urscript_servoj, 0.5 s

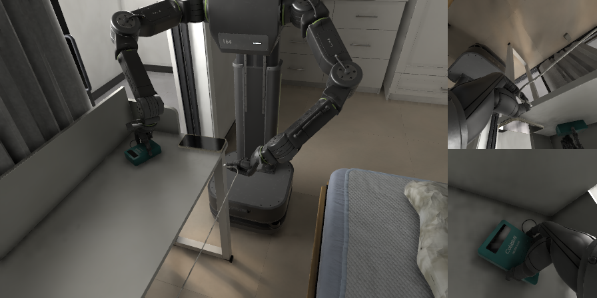R joints 91 31 -130 83 -93 77 -3, 516 -261 772, 19 11 -98, -50 -84 -19, 48, tips 12 -1 105, 13 81 105, 5 37 55, -8 33 49, -17 32 45. L joints 54 37 -83 71 122 -52 106, 511 62 764, 3 -100 -8, 20 -7 98, 0, tips 12 -32 104, 14 -45 106, 5 -37 54, -8 -33 49, -18 -31 46. Torso joints 693. Camera 1217 327 1414, -74 -29 -61, -33 94 -6
servoj([1.5953, 0.5360, -2.2639, 1.4500, -1.6146, 1.3403, -0.0519]) # right
rq_move(104) # right
set_thumb([0.012, -0.001, 0.105]) # right
set_index([0.013, 0.081, 0.105]) # right
set_middle([0.005, 0.037, 0.055]) # right
set_ring([-0.008, 0.033, 0.049]) # right
set_little([-0.017, 0.032, 0.045]) # right
servoj([0.9433, 0.6407, -1.4508, 1.2472, 2.1282, -0.9160, 1.8447]) # left
rq_move(255) # left
set_thumb([0.012, -0.032, 0.104]) # left
set_index([0.014, -0.045, 0.106]) # left
set_middle([0.005, -0.037, 0.054]) # left
set_ring([-0.008, -0.033, 0.049]) # left
set_little([-0.018, -0.031, 0.046]) # left
set_torso([0.693])

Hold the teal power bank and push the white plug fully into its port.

servoj([1.5764, 0.4279, -2.2558, 1.3153, -1.3220, 1.3596, 0.1706]) # right
rq_move(150) # right
set_thumb([0.015, 0.040, 0.100]) # right
set_index([0.016, 0.036, 0.099]) # right
set_middle([0.005, 0.037, 0.054]) # right
set_ring([-0.008, 0.034, 0.049]) # right
servoj([0.9423, 0.6392, -1.4505, 1.2438, 2.1290, -0.9166, 1.8428]) # left
set_thumb([0.014, -0.049, 0.098]) # left
set_index([0.017, -0.027, 0.098]) # left
set_little([-0.017, -0.031, 0.046]) # left
